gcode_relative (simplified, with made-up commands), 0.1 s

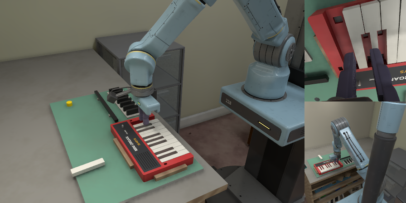R 568 -18 57, -1 0 -100, -2 100 0, 18. Base. Camera 855 626 514, -39 -78 -49, -90 44 0

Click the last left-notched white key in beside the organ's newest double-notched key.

G91 G1 X-3.8 Y3.8 Z-1.6 A0.7 B-0.1 C0.0 S18.1
